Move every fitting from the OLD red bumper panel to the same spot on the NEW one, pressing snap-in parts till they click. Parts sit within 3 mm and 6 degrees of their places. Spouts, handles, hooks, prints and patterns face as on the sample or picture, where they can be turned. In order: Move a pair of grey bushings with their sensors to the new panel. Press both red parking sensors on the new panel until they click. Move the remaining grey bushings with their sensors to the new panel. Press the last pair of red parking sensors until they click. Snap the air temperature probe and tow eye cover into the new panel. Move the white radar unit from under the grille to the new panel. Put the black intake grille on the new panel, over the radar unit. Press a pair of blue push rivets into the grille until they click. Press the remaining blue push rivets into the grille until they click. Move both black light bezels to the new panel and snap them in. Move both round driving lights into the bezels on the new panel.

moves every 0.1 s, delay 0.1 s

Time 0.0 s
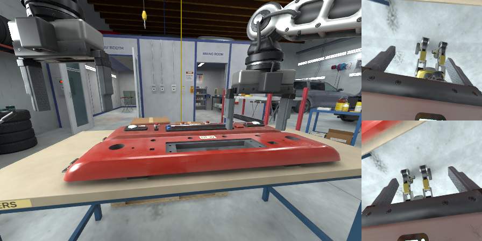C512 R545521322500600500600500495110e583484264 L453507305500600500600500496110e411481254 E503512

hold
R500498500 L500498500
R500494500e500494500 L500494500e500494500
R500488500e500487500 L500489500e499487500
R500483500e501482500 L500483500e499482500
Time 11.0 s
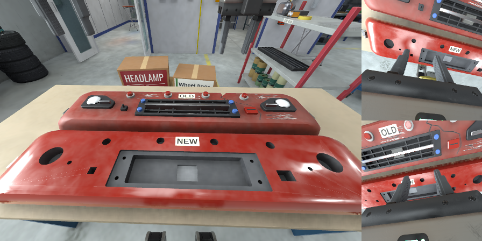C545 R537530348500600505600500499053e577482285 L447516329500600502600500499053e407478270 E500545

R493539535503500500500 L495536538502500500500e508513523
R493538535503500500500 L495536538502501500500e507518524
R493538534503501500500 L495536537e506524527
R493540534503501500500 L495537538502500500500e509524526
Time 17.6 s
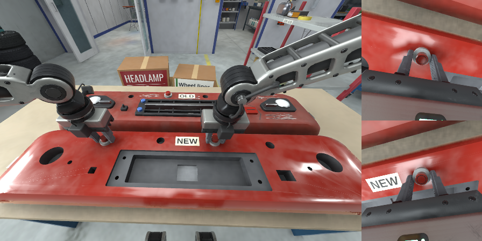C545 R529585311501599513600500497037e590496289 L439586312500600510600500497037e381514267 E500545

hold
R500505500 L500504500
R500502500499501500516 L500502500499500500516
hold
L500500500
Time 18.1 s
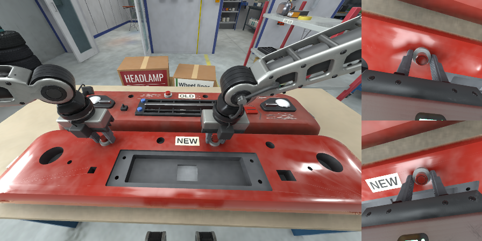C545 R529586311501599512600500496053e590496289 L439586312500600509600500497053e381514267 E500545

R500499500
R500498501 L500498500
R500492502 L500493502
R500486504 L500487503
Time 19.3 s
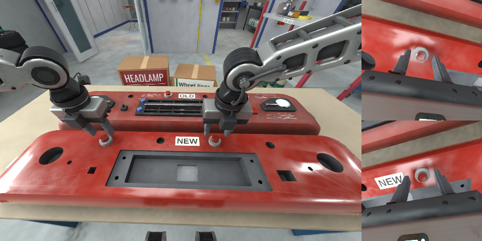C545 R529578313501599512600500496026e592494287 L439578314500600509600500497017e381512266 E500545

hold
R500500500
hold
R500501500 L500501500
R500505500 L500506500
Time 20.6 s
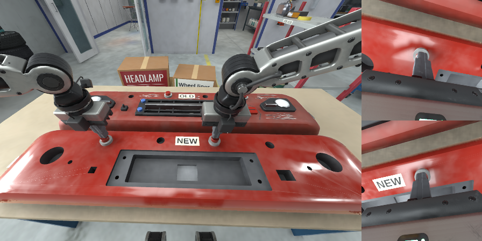C545 R529581314501599513600500496000e591495289 L439581314500599510600500497000e382513268 E500545

R500519500
R500518500
R500512500 L500512500
R500506500e499499500 L500506500
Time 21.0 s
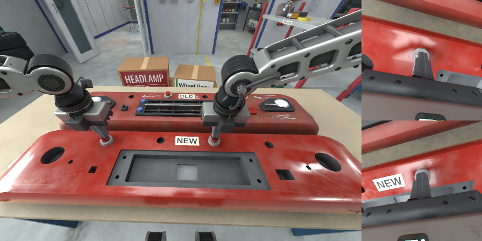C545 R529581314501599513600500496000e591496289 L439581315500599510600500497000e381513268 E500545

R500505500 L501504500
hold
hold
R500498500 L500497500
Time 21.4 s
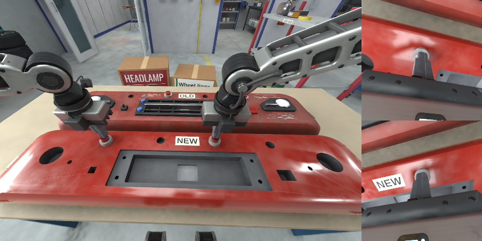C545 R529581313501599512600500496000e591495288 L439581314500600509600500497000e382513267 E500545

R502490502500500500540 L502490502500500499540
R508482511500500501540 L509481512501500500540
R517479521500500501540 L517479523502500500540
R525487532499500500500 L525487535502500500516
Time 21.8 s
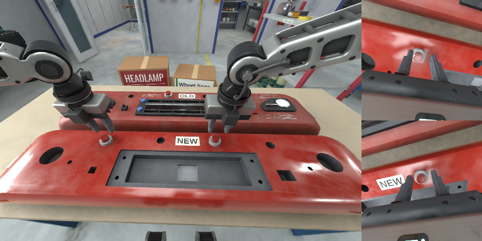C545 R532575316500599512600500496052e594494286 L442575317500600510600500497047e383511268 E500545

R529496538 L529496541502500500500
R531500541498500500500e508510500 L531499543502500500500e535490536
R532500541e504509502 L531499543503500500500e536493533
R531500540499500500500 L531499543e537498530
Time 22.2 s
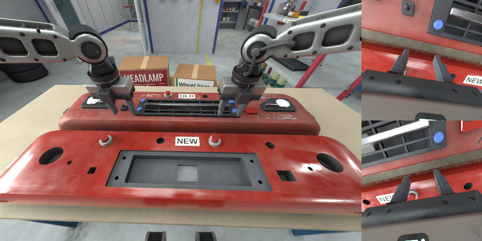C545 R547573335500600509600501496053e599499284 L456573337500599513600500497053e400506286 E500545

R531500540 L531499544503500499500e538502528
R531499541499500499500 L531499544e540504526
R530499541 L531499543503500500500
R530499541499499500500 L530500544503500500500
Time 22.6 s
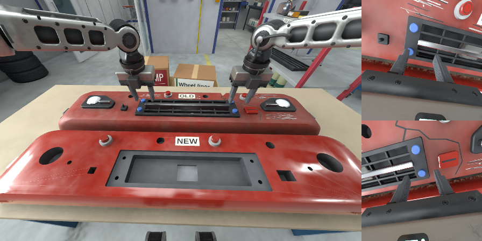C545 R560572353500600507600500496053e597504289 L470572356501599516600500497053e418507298 E500545

R531500540 L530500544503500500500
R530502539500500500500 L529501542503500500500
R528505537e478525521 L527504539503500500500
R521515528500500499500 L520515530
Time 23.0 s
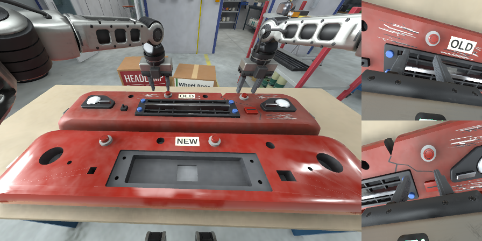C545 R572573368500600506600501497053e592510294 L481572372501598519600500497053e434513304 E500545

R513526516 L512526519502500500500
R505525508 L505526509
R501518503500500500500 L501518503
R500512501 L500512500
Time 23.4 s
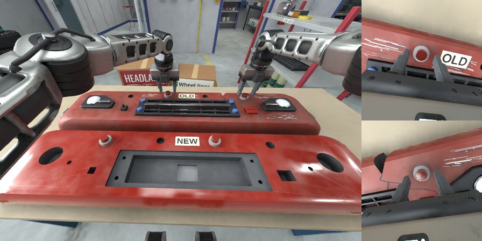C545 R577583374500600505600500497053e585520300 L486582379501598521600500497053e449523306 E500545

R500510500 L499510500
R500506500 L499506501
hold
R500500500
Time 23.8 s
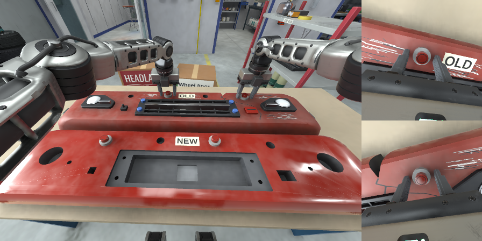C545 R577586374500600505600500497053e585522300 L486585379501598521600500497053e448524306 E500545

hold
R500500500500501500460 L500501500500500500460
R500500500500501500460 L500501500500500500460
R500500500500500500490 L500500500500500500460
R500500500500500500490 L500500500500500500490e501495499
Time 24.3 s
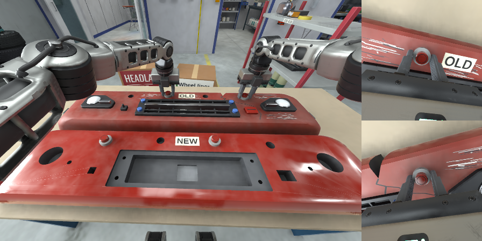C545 R577586374500600505600500496037e585522300 L486585379501598521600500497037e449524307 E500545

R500500500500500500490 L500499500500500500490e501497500
R500496500 L500496500500500500490e500498500
R500491500 L500491500
R500484500 L500484500
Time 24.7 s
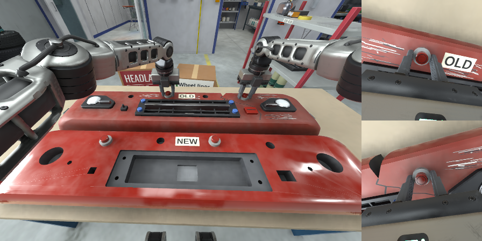C545 R577586374500600505600500496037e585522300 L486585379501598521600500497037e449523306 E500545

R500480499 L500480499
R500475492 L499475492
R500473484 L499472484
R500479471 L499479472e472474494
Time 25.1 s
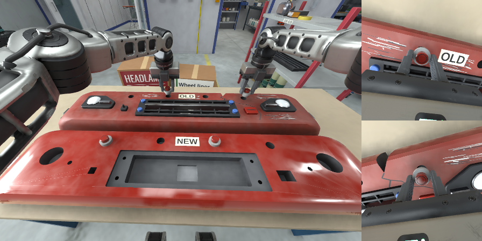C545 R577576372500600505600500496037e589515297 L486575377501598521600500497037e444516305 E500545

R499492460 L499492460e465475491
R499499453 L499499453
R498500449e535488467 L499500449
R498501447 L498501447
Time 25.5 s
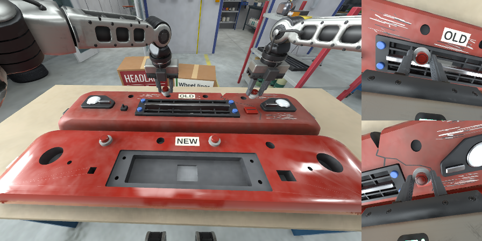C545 R576572354500600506600500496037e606508283 L486571360501598522600500497037e429506301 E500545

R498501447 L498500447
R498501447 L499500447e481485487
R498501447 L499501447e485486488
R498501447 L499501447e487488489
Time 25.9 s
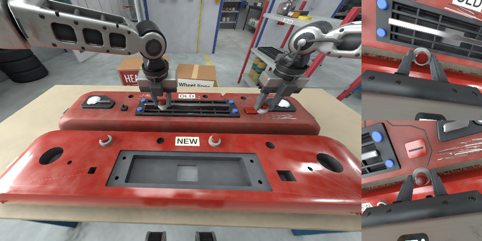C545 R575572334500600506600500496037e616508272 L485571339501598522600500497037e421501297 E500545

R498501448e522517467 L499501448e490489490
R499507455 L499507455
R500518468 L500518468
R500523482 L500523483
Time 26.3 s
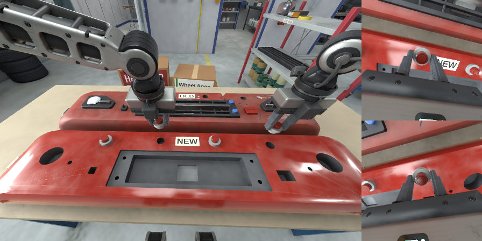C545 R575574311500600506600500496037e626516256 L484573316501598522600500497037e416498293 E500545

R500519493 L500519493
R500511498 L500511498
hold
hold
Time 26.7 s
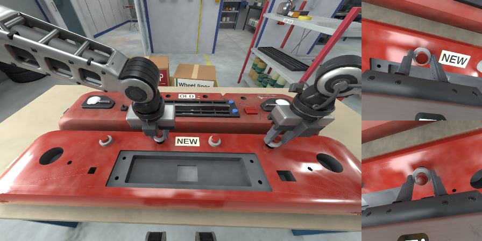C545 R574581307500600505600500496037e626518255 L484580312501598521600500497037e417500294 E500545

hold
R501502501 L500503501
R501505501 L500506501
R500509501 L500509500
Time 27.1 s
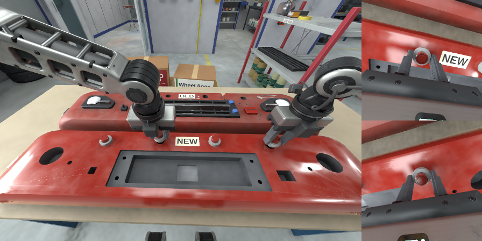C545 R575582308500600505600500496037e626518255 L484581313501598521600500497037e417500294 E500545

R500511500 L500511500
R500512500 L500512500
R500515500e500508502 L500513500e506503503
R500512500 L500509500e505502502
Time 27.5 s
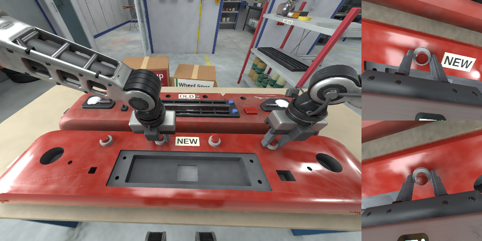C545 R575586308500600506600500496037e627520256 L484586313501598521600499497037e418502296 E500545

hold
hold
R500505500 L500504500
R500502500499500500516 L500502500499500501516
L500501500
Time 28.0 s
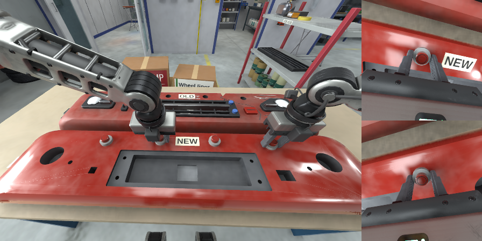C545 R575586308500600506600500496037e627520256 L484586313501598521600500497037e418502296 E500545

hold
R500500500
R500499500 L500498501
R500493502 L500493502
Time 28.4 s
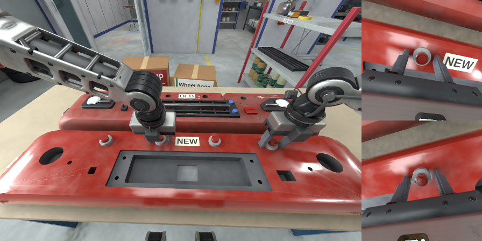C545 R575586308500600505600500496053e626520256 L484586313500598521600500497053e419502296 E500545

R500486504 L500486503
R500483504 L500483504
R500484504 L500484504
R500490503 L501491502
